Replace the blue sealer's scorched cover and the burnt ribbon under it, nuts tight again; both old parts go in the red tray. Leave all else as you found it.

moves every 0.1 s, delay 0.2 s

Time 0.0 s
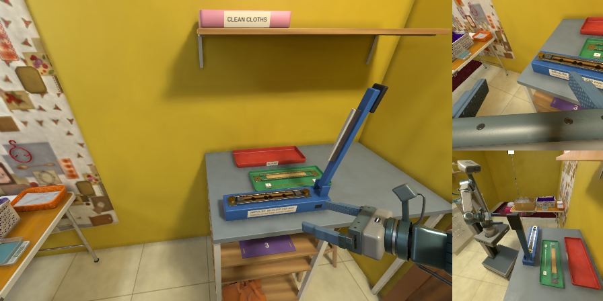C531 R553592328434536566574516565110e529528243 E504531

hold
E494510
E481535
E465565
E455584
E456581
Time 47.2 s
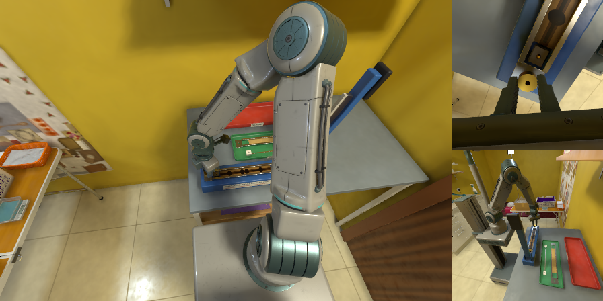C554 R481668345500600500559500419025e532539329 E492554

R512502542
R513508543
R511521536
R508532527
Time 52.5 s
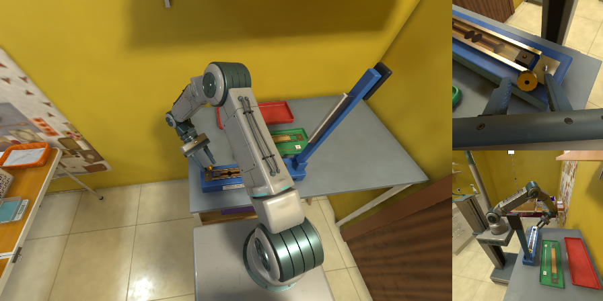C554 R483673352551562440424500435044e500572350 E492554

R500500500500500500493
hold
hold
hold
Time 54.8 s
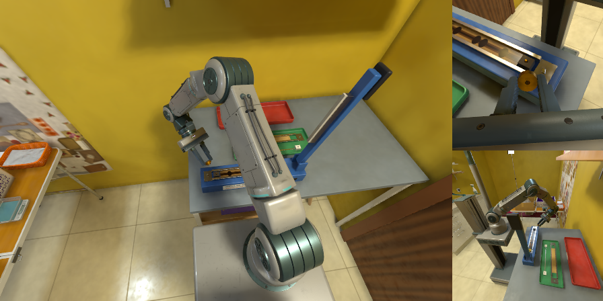C554 R481666355550565443425499434025e501567347 E492554

R500506514510492514500
R500506515511492514500
R499506514511492514500e518484494
R499506514511492515500e519485494
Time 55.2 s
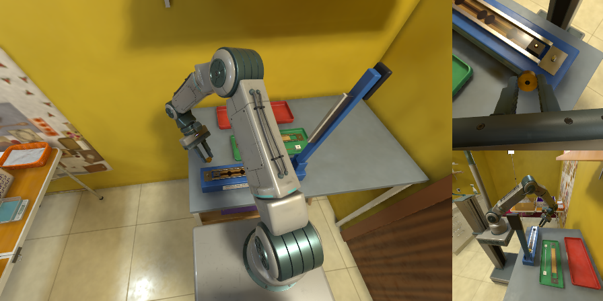C554 R481669360542580458433496426025e506560345 E492554

R499508513510492515500
R499511511510492515500
R498515509510492514500
R497517507511492514500
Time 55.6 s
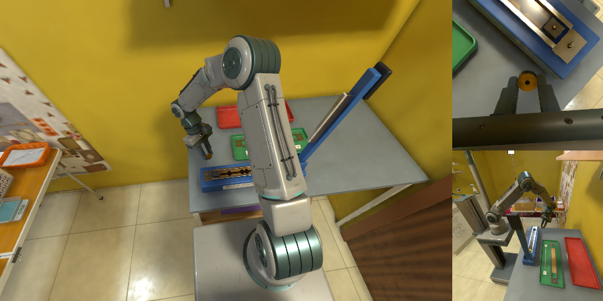C554 R481672366528593475443494418025e514554342 E492554

R497520505511492514500
R497521503510492514500
R497521503509492513500
R497519502508494511500
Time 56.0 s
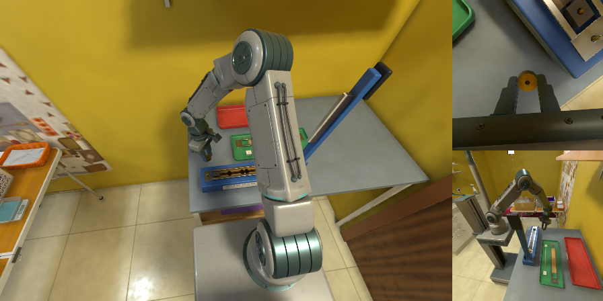C554 R480680368511599491454497411025e518552341 E492554

R498516501505496507500
R499512500
R499509500501499501500
R500506500
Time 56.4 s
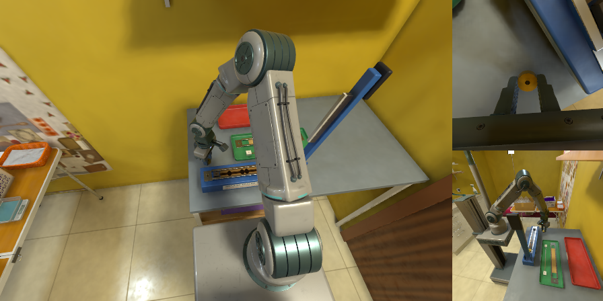C554 R479687369500600500460500408025e518553342 E492554

R501503500
hold
R500500500
hold
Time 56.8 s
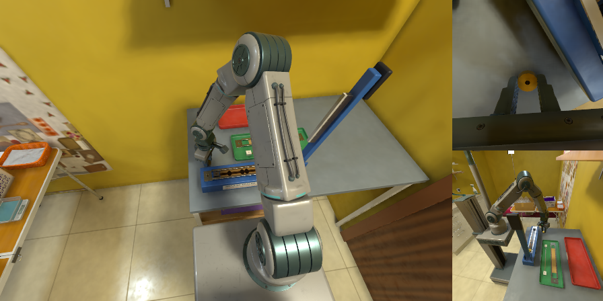C554 R479689369500600500460500408025e517554343 E492554

R500500500500500500521
hold
hold
hold
R500499500
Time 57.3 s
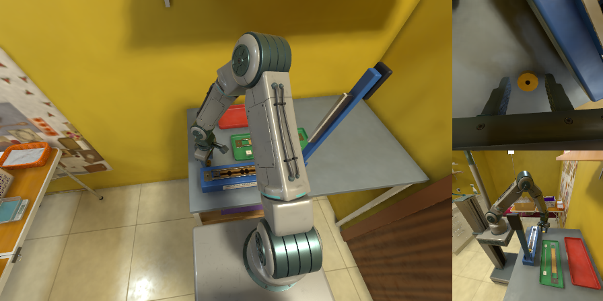C554 R479689369500600500460500408046e517554343 E492554

R500493500
R500485500
R500475499
R501468499
R505466499
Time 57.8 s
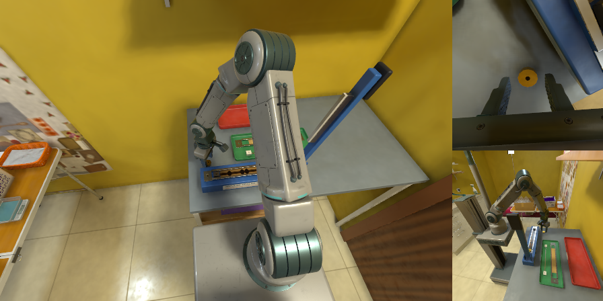C554 R479683369500600500460500408046e519550340 E492554

R510469498
R520476495
R531483492
R542490490
